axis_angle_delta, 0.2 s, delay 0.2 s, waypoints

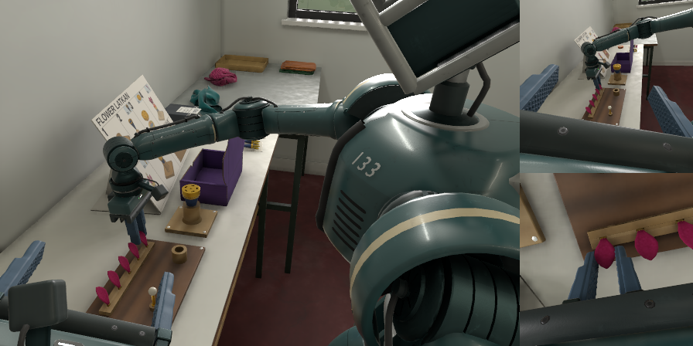R 552 -208 49, -8 -1 -100, 3 100 -2, 22. L 372 237 363, 23 -97 -7, -92 -19 -33, 110. Base. Camera 198 504 632, 10 -87 -47, -99 -14 5

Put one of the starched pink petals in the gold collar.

right position: 0.1 -0.1 2.6; rotation: 0.07 -0.18 0.98 0.7; gripper: 0.0
base: 0.0 0.0 0.0
